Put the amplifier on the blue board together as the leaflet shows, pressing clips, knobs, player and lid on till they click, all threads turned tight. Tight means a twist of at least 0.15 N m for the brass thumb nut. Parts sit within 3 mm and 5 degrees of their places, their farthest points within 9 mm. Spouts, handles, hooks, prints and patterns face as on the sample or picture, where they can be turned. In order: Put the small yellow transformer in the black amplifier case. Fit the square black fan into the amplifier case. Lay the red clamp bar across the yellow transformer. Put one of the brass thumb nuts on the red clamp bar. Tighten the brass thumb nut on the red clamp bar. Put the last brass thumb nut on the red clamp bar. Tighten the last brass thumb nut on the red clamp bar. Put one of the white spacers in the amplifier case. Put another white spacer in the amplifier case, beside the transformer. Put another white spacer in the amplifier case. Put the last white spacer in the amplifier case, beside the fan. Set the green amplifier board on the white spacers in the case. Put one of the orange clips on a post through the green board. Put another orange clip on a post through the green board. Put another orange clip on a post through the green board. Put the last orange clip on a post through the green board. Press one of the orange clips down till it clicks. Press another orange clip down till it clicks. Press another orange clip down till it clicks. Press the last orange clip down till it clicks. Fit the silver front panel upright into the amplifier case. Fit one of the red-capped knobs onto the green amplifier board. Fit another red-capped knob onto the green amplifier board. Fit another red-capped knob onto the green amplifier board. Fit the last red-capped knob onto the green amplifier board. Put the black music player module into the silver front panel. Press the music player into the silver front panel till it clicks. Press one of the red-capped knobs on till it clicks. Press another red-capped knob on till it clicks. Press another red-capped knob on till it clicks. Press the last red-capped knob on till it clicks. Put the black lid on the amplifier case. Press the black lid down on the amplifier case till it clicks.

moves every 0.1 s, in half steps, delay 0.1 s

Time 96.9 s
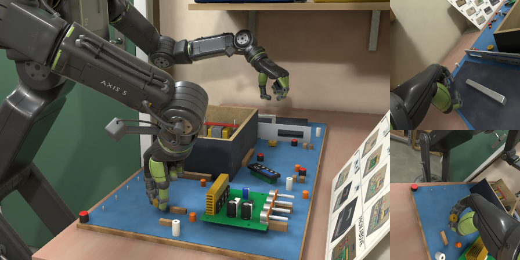C516 R481581429500600499465500594016t515531624i524562625m506563625r490541557l479540552e429497403 L561570576512598487434518573011t518472606i518434608m506457574r490460566l478461560e471539629

R505414525
R509410540
R514420559t501517495r500501499l500501499
R518436575e522484503
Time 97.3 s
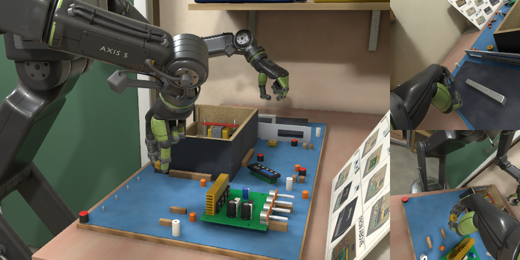C516 R483563437500600499465501594016t515531624i524562625m506563625r490542557l478541551e427492402 L561570576512598487434518573011t518472606i518434608m506457574r490460566l478461560e471538629

R520456588
R523470596
R522480600
R522484598
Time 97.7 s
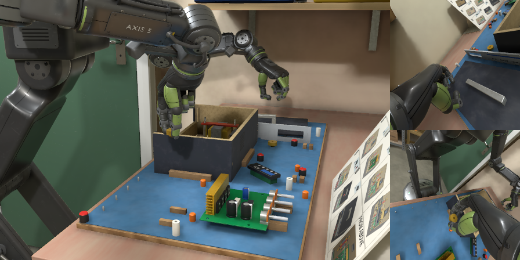C516 R488556457499600499465501594016t515531624i524562625m506563625r490542556l478542551e436491404 L561570576512598487434518573011t518472606i518434608m506457574r490460566l478461560e471538628

R522488598e567500526
R522494600500500500500e570500530
R524496600e574502537
R524498600e575504543
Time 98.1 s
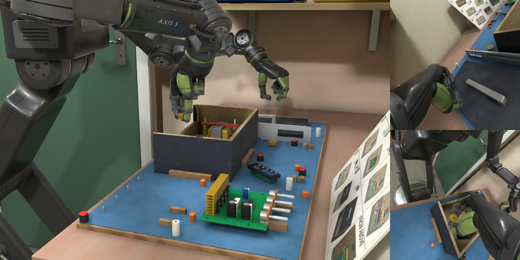C516 R494555479499600499465501594016t515531624i524562625m506563625r490542556l478542551e451492411 L561570576512598487434518573011t518472606i518434608m506457574r490460566l478461560e471538629

R522498598e574504549
R522500598e573506555
R522502598e569508558
R522508598e566510564
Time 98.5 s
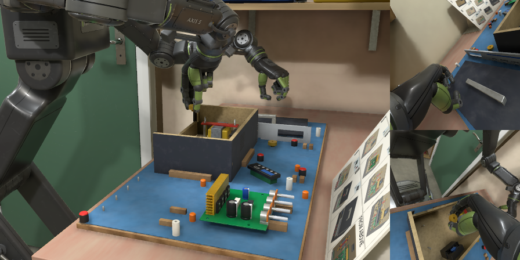C516 R499555500499600499465501594016t515531624i524562625m506563625r490542556l478542551e466493422 L561570576512598487434518573011t518472606i518434608m506457574r490460566l478461560e471538629

R522512598e565510572
R521518596500500500500e560512575
R520522588e550516572
R516524571e538518562
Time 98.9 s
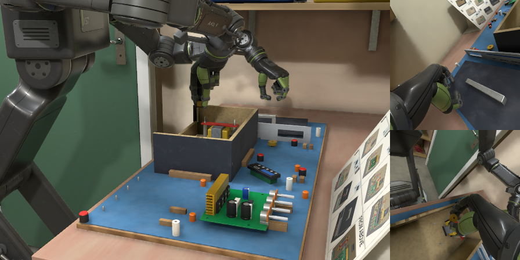C516 R504559521498600498465501594016t515531624i524562625m506563625r490542556l478542551e479495438 L561570576512598487434518573011t518472606i518434608m506457574r490460566l478461560e471538629

R509528548
R505532523
R499528506
hold
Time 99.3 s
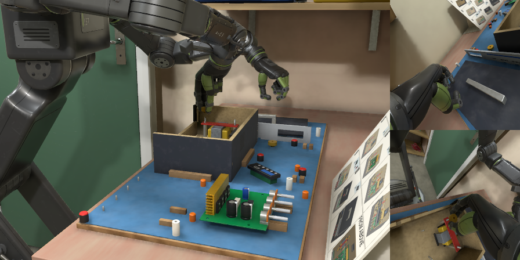C516 R506566528499600498465501594016t515531624i524562625m506563625r490542556l478542551e482499445 L561570577512598487434518573011t518472606i518434608m506457574r490460566l478461560e471538629

hold
hold
R498498500
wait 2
R498500498499500504500
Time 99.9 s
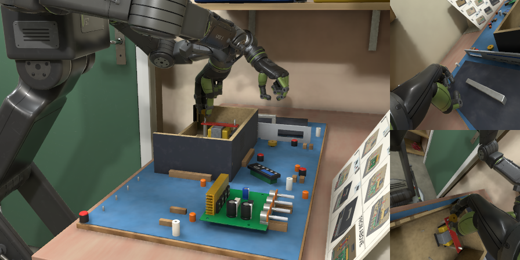C516 R506567528499600499465501594016t515531624i524562625m506563625r490542556l478542551e482500445 L561570577512598487434518573011t518472606i518434608m506457574r490460566l478461560e471538629

R498504498497500506500
R498510498
R496512499
R496510497
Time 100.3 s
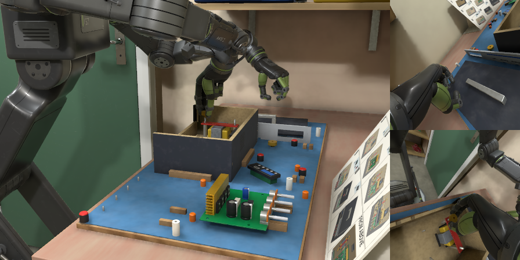C516 R506568528496600497465501594016t515531624i524562625m506563625r490542556l478542551e482501446 L561570577512598487434518573011t518472606i518434608m506457574r490460566l478461560e471538629

R498506498500500500500
hold
hold
hold
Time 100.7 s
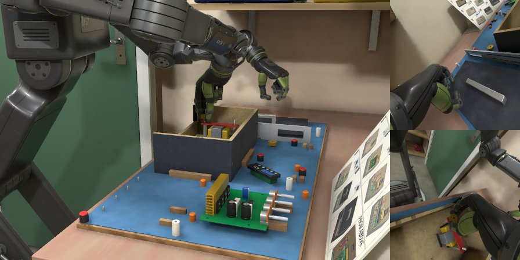C516 R506570528496600497465501594016t515531624i524562625m506563625r490542556l478542551e482502446 L561570577512598487434518573011t518472606i518434608m506457574r490460566l478461560e471538629

hold
hold
R498496498
R497496495
hold
R498498498
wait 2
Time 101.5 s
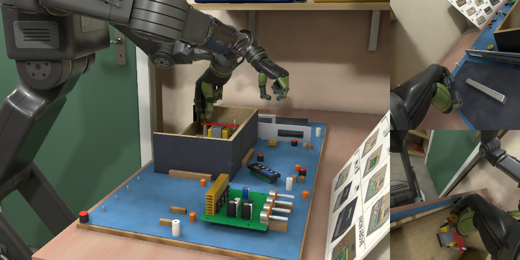C516 R506570528496600497465501594016t515531624i524562625m506563625r490542556l478542551e482501446 L561570577512598487434518573011t518472606i518434608m506457574r490460566l478461560e471538629

R498500498
R498502498502500498500
R498504498503500496500
R498506498503500494500
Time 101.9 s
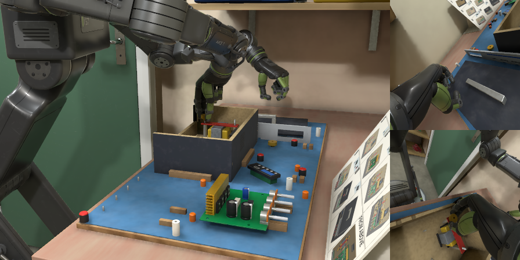C516 R506570528497600498465501594016t515532624i524562625m506563625r490542556l478542551e482502445 L561570577512598487434518573011t518472606i518434608m506457574r490460566l478461560e471538629

R498506498503500496500
R498504498503504496500
R499502496502526498500e492492483
R499502496500550498500
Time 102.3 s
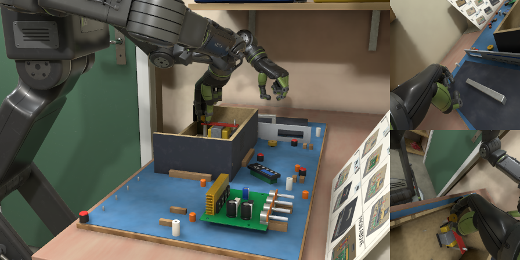C516 R506571528500600500468500595016t515532624i524563625m506563625r490542556l478542551e481502443 L561570577512598487434518573011t518472606i518434608m506457574r490460566l478461560e471538629

R499502496500560500500e495460479
R499502496500560500500
R499502496500558500500e499464492
R498502498500558500500e492500487
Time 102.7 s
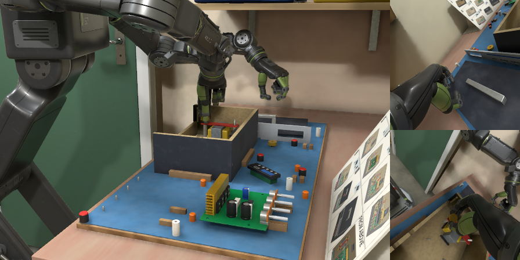C516 R505571528500600500510500600016t515532624i524563625m506563625r490542556l478542551e480493439 L561570577512598487434518573011t518472606i518434608m506457574r490460566l478461560e471538628

R496502497500558500500e482542481
R498500498500558500500e476570482
R498502498500568500500
R498502498500582500500
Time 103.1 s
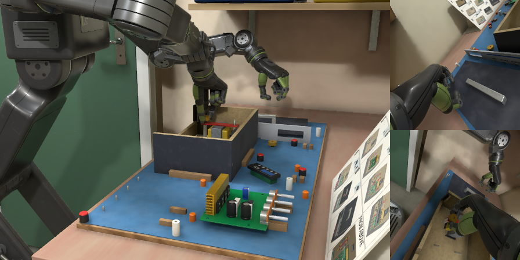C516 R505571528499600500550501587016t515532624i524563625m506562625r490542556l478542551e475504436 L561570576512598487434518573011t518472606i518434608m506457574r490460566l478461560e471538628

R500500498500592498500
R500500498500594498500
R500500498500594498500
R500500498500594500500t501516495m500493498
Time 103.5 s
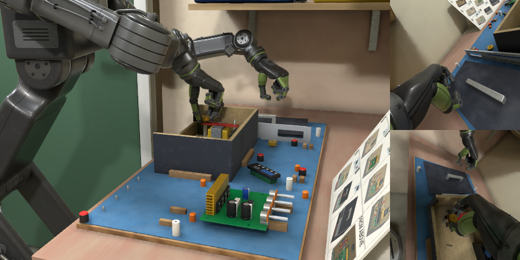C516 R505571528499600500592501538016t515531624i524563625m506562625r490542556l478542551e475518444 L561570577512598487434518573011t518472606i518434608m506457574r490460566l478461560e471538629

R500500498500588500500t500508498i499496499m500497499e515544577
R500500498498576500500t500501500i500501500m500501500
R498500498498534500500t500498500i500503500m500503500
R498500498498478498500t500497500i500505500m500505500
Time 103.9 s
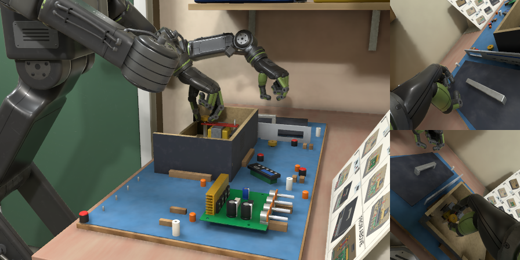C516 R505571528499600500598501482019t515529625i524563625m506563625r490542556l478542551e477525456 L561570577512598487434518573011t518472606i518434608m506457574r490460566l478461560e471538628

R499500496500434498500t500493499i500508500m500507500r500499502l500499502e492464440
R499498496500410500500t500493499i500505500r500499504l500499503
R496498497500400500500t500496499l501498506
R496498499500398500500t500499500r500499506l501499504e489438436
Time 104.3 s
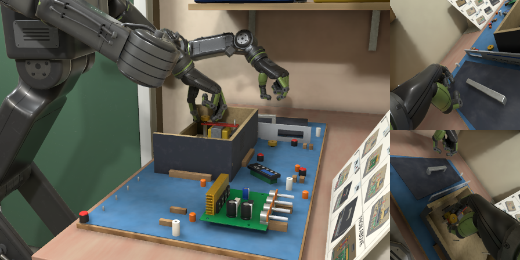C516 R505572528499600499595501532033t515522624i524570625m506570625r490541559l478541553e475517442 L561570576512598487434518573011t518472606i518434608m506457574r490460566l478461560e471538628

R498496500500404500500t500501500l500500503
R498496500502414500500r500499505l500500502e509426477
R498496500502422500500r500500502
R500496498502430500500r500500502
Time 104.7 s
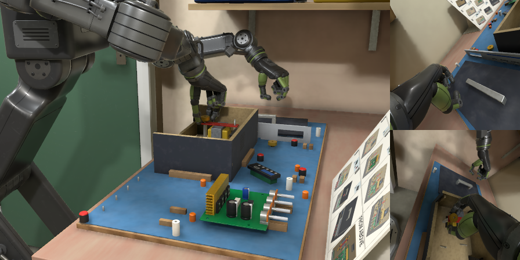C516 R505572528500600499554501584033t515523624i524570625m506570625r490540565l478540558e476502436 L561570576512598487434518573011t518472606i518434608m506457574r490460566l478461560e471538629

R500496498502436500500l500500501
R502496498502438500500
R500496500500434500500e506530517
R498496502500428500500l501499501e499572522
